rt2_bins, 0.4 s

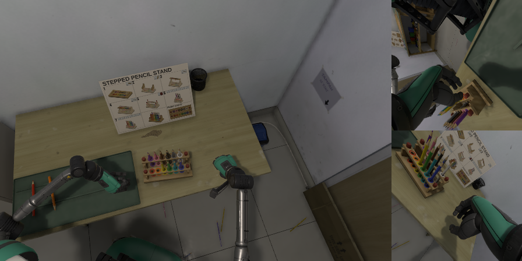R 607 -219 899, 10 -7 -99, 62 78 1, 24, tips 15 27 124, 21 66 125, 4 66 126, -13 67 122, -28 69 110. L 431 149 891, 66 -27 -71, 67 63 39, 12, tips 15 -33 125, 24 -61 126, 6 -60 126, -10 -40 66, -21 -39 59. Base. Camera 271 -228 1937, 41 16 -90, 37 -93 1

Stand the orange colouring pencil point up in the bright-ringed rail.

0 128 128 128 128 128 128 191 128 128 128 128 128 128 128 128 128 128 128 128 128 128 128 97 179 113 169 179 73 223 128 128 128 128 128 128 128 128 128 128 128 128 128 128 128 128 128 128
